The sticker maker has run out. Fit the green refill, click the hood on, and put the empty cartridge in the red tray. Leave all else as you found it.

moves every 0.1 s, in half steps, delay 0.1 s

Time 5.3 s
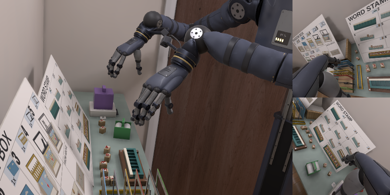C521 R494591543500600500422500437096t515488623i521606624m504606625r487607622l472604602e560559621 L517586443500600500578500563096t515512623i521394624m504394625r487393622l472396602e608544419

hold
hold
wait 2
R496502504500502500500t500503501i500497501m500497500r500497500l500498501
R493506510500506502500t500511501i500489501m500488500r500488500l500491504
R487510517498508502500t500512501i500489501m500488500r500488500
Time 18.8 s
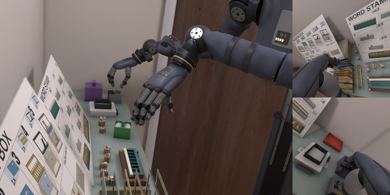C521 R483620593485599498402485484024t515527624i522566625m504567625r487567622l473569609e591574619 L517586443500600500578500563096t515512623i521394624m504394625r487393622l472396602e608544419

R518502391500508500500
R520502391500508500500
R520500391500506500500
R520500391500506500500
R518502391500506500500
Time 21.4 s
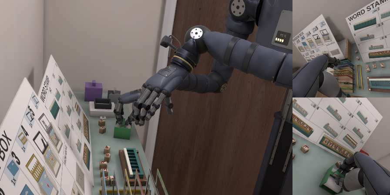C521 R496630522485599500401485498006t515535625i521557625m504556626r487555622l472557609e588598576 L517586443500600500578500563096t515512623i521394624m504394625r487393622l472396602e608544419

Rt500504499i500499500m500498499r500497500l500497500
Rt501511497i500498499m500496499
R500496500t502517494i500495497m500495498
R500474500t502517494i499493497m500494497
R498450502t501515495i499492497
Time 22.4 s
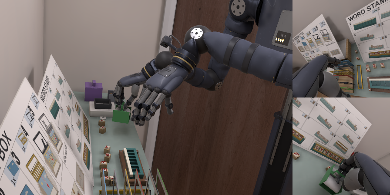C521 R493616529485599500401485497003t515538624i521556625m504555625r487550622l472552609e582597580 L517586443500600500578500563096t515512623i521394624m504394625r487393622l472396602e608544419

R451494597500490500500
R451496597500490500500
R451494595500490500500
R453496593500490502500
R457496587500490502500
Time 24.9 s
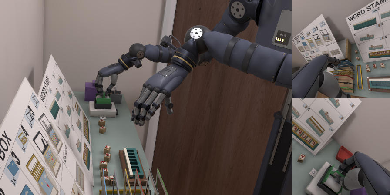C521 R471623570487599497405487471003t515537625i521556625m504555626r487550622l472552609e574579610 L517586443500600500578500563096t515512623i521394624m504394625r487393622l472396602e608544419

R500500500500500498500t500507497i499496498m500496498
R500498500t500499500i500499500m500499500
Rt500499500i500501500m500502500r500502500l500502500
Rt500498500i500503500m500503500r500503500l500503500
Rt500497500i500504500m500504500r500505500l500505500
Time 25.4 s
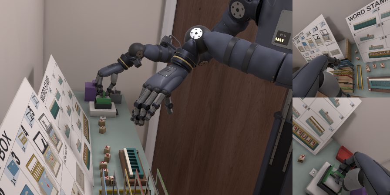C521 R471623570488599497405488471006t515536625i521558626m504556626r487551622l472553609e573579610 L517586443500600500578500563096t515512623i521394624m504394625r487393622l472396602e608544419

R502496500t500493500i500508500m500508500r500508499l499510500
R500478498t500489500i500510500m500512500r500517500l500513500
R498460502
R491454523t500495500l501509500
R482462543498504500500
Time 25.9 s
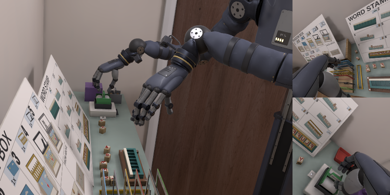C521 R471617571488599497405488471029t515525625i521569625m504569626r487569622l472568609e573578611 L517586443500600500578500563096t515512623i521394624m504394625r487393622l472396602e608544419

R472478566498506502500
R466496580500508502500
R463504588500508502500
R463504588500508502500
R467504582500508502500
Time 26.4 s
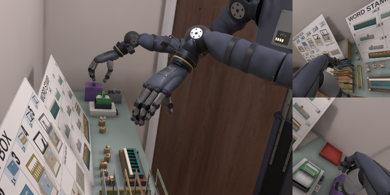C521 R462614590487599497404486477031t515524625i521569625m504570626r487570622l473572609e570572616 L517586443500600500578500563096t515512623i521394624m504394625r487393622l472396602e608544419

R470504572500508502500
R477502555500506502500
R484500539
R493500520
hold
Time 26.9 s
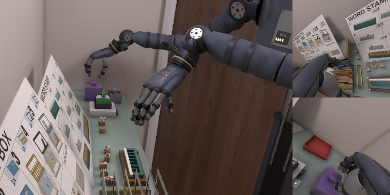C521 R455615606486599497403485482031t515524625i521569625m504570626r487570622l473572609e565568617 L517586443500600500578500563096t515512623i521394624m504394625r487393622l472396602e608544419

R500500500
hold
R500504500t500506500i500496500m500495500r500495500l500496500
R500522498t500507500i500495500m500494500r500494500l500495500
R500540498t500507500i500495500m500494500r500494500l500495500
R502542500t500505500i500495500m500494500r500494500l500495500
R500532500t500505500i500495500m500494500r500494500l500495500
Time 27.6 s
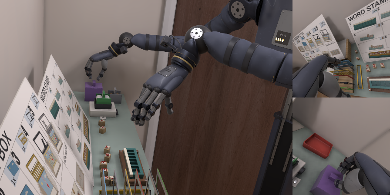C521 R455619606486599497403485481019t515530625i521565625m504564626r487565622l472567609e564569616 L517586443500600500578500563096t515512623i521394624m504394625r487393622l472396602e608544419

R502518500t500505500i500495500m500494499r500494500l500495500
R500504500t500501500i500494500m500493499r500494500l500495500
Ri500496500m500499499r500494500l500495500
Rt500510497i500496498m500497498l500494500
Rt501519494i499494497m500496498
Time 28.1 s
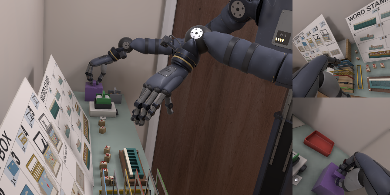C521 R455623606485599497403485482011t515532625i521558626m504558626r487555622l472559609e564570614 L517586443500600500578500563096t515512623i521394624m504394625r487393622l472396602e608544419

Rt502524491i499491496m500494497
R500496500t502521492
R500474500i500488496m500492497
R500448500
R500432500m501492497
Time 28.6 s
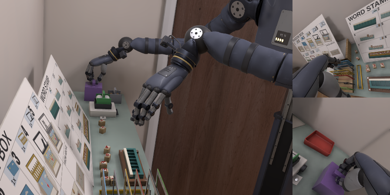C521 R455622606486599497403485481009t516536624i521560626m504559626r487553622l472555609e564570615 L517586443500600500578500563096t515512623i521394624m504394625r487393622l472396602e608544419

R502426498
R504422492
R509426479
R519438455
R528452432
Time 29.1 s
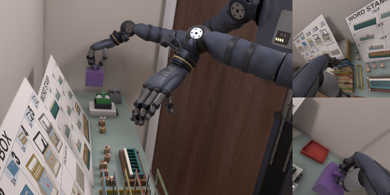C521 R456603604485599497403485482009t516536624i522560626m504559626r487553622l472555609e565565620 L517586443500600500578500563096t515512623i521394624m504394625r487393622l472396602e608544419

R537474414
R541490404
R543500401
R539500408500498500500
R530500428e500510492
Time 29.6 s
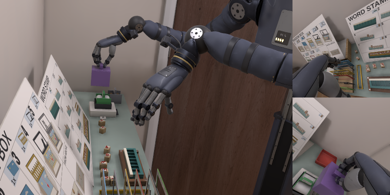C521 R466596581485599498403485482009t516536624i522560626m504559626r487553622l472555609e569569618 L517586443500600500578500563096t515512623i521394624m504394625r487393622l472396602e608544419

R521498451
R511498475
R504500492
hold
hold
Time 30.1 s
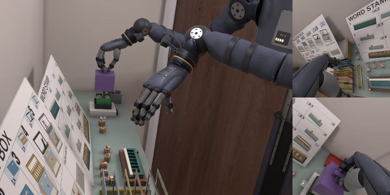C521 R471596570485599498403485481009t516536624i522560626m504559626r487553622l472555609e569571617 L517586443500600500578500563096t515512623i521394624m504394625r487393622l472396602e608544419

R502512500500496500500
R504526500500492502500
R504542500
R502550500
R500546500
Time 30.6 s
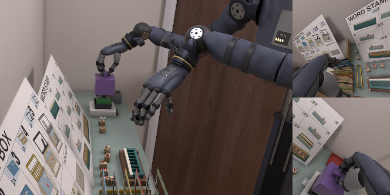C521 R471602570485599497404484477009t516536624i522560626m504559626r487553622l472555609e571572616 L517586443500600500578500563096t515512623i521394624m504394625r487393622l472396602e608544419

R500536500
R502526500
R502522500
R502522500
R500524500
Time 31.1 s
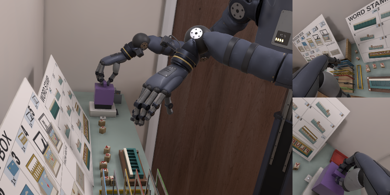C521 R472611570485599497404484478009t516536624i522560626m504559626r487553622l472555609e573575614 L517586443500600500578500563096t515512623i521394624m504394625r487393622l472396602e608544419

R500522500
R500516500
R502508500
R502504500t501519493
hold
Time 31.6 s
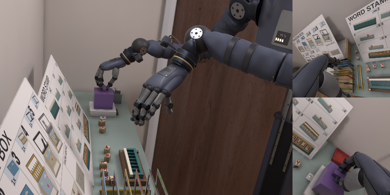C521 R471616570484599497404484477008t516536624i522560626m504559626r487553622l472555609e574576613 L517586443500600500578500563096t515512623i521394624m504394625r487393622l472396602e608544419

hold
R502508500
R502512500
R502516500
R502518502
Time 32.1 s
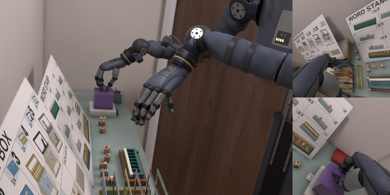C521 R471616570484599497404483477008t516536624i522560626m504560626r487553622l472555609e574577613 L517586443500600500578500563096t515512623i521394624m504394625r487393622l472396602e608544419

hold
R502518500
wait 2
R502508502
R502500502t501518493i499487495m500491496
R502496500
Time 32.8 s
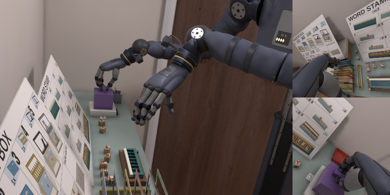C521 R471616570483599497404483477008t515536624i522560626m504560626r487553622l472555609e574577613 L517586443500600500578500563096t515512623i521394624m504394625r487393622l472396602e608544419

R502494500
R502492500
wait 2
R502496500t501509497i499493498m500496498
R502498500t500501500i500501500m500500501
Rt500499500i500502500m500502500r500502500l500502500
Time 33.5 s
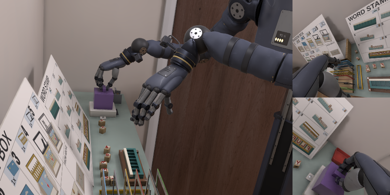C521 R471616570485599497404484477010t515535624i521560626m504560626r487553622l472555609e574576613 L517586443500600500578500563096t515512623i521394624m504394625r487393622l472396602e608544419

Rt500498500i500503500m500503500r500503500l500503500
Rt500497500i500503500m500503499r500505500l500505500
R502496500t500492500i500507500m500507500r500511500l500509500
R502476500i500505500m500506500l499512500
R502456506r500509500l500508500
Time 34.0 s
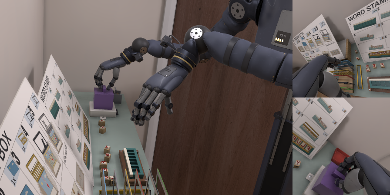C521 R472615570484599497404484478023t515529625i521567626m504566626r487562622l472563609e574576613 L517586443500600500578500563096t515512623i521394624m504394625r487393622l472396602e608544419

R508456530m500501499l501505500
R515468559500502500500l501502500
R523488583500504498500
R525504595500504498500
R526512599
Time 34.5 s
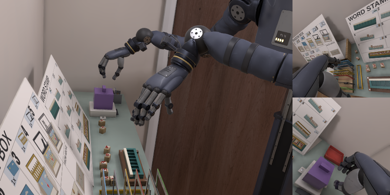C521 R475607584485599497403485479027t515526624i521568626m504568625r487568622l473570609e578571620 L517586443500600500578500563096t515512623i521394624m504394625r487393622l472396602e608544419

R523518595500504500500
R520536579500504500500
R517554561
R510554535500502500500m500499500
R503546512
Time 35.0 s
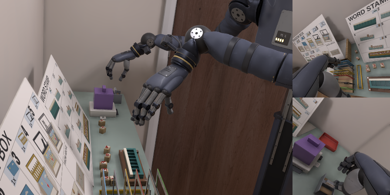C521 R480617605485599497403485482027t515526624i521568626m504568625r487568622l473570609e589568624 L517586443500600500578500563096t515512623i521394624m504394625r487393622l472396602e608544419

R500526500
hold
hold
hold
hold
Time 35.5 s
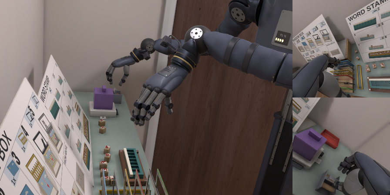C521 R480621606485599497403485482027t515526624i521568626m504568625r487568622l473570609e589570623 L517586443500600500578500563096t515512623i521394624m504394625r487393622l472396602e608544419

R502522502500498500500t500505500i500494500m500496500r500495500l500496500
R502542502500496500500i500493500m500495500r500494500l500495500
R502544502t500505500i500493499m500495500r500494500l500495500
R500532500t500505500i500493499m500495500r500494500l500494500
R502518500t500505500i500494500m500495500r500494500l500494500
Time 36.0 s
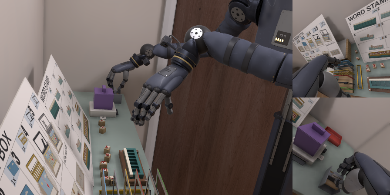C521 R481629606485599497403485480015t515531625i521561625m504562625r487562622l472565609e589571622 L517586443500600500578500563096t515512623i521394624m504394625r487393622l472396602e608544419

Rt500505500m500495500r500494500l500494500
Rt500505500i500495500m500495500r500494500l500494500
Rt500505500i500495500m500495500r500494499l500494500
Rt500502499i500498499m501499499r500495499l500494500
Rt500508497i499495498m501499499
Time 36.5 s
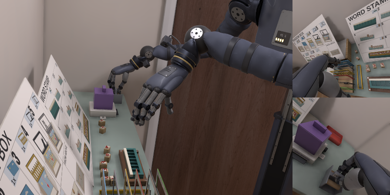C521 R481630606485599497403485480005t515535625i522555627m503556626r487552622l472555610e589571622 L517586443500600500578500563096t515512623i521394624m504394625r487393622l472396602e608544419

R500498500t501514495i499493497m501497498
R498476498t502517494i499491496m500496498
R494452494i499490496m500495498
R477442485r500499500
R456448470
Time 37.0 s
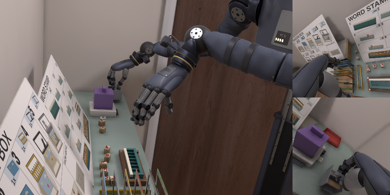C521 R480624605485599497403485481003t515537624i521555626m504556625r487550621l472552610e589570623 L517586443500600500578500563096t515512623i521394624m504394625r487393622l472396602e608544419

R435468456500502500500
R421488446
R415498443500502500500
R413498443500502500500
R415498443
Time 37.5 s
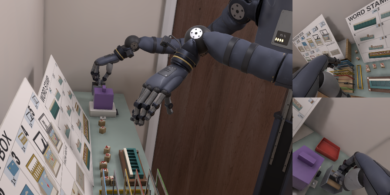C521 R460618592486599497403485482003t515537624i521555626m504556625r487549621l472552610e571570618 L517586443500600500578500563096t515512623i521394624m504394625r487393622l472396602e608544419

R417498441500502500500
R417498441
R417498441500502502500
R419500444500502502500
R427500448500502502500
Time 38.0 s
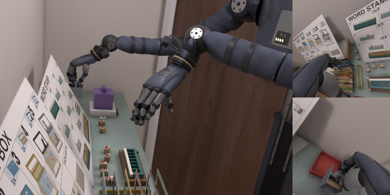C521 R438618576486599497402486484003t515537624i521555626m504556625r487549621l472552610e548570602 L517586443500600500578500563096t515512623i521394624m504394625r487393622l472396602e608544419

R441498457
R460500468
R481500483
hold
hold
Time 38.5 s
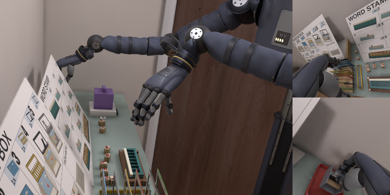C521 R426618568486599498402485484003t515537624i521555626m504556625r487549621l472552610e535567586 L517586443500600500578500563096t515512623i521394624m504394625r487393622l472396602e608544419

hold
R498504504500510500500
R494506508502518500500
R493510510502520498500
R495516510502520498500
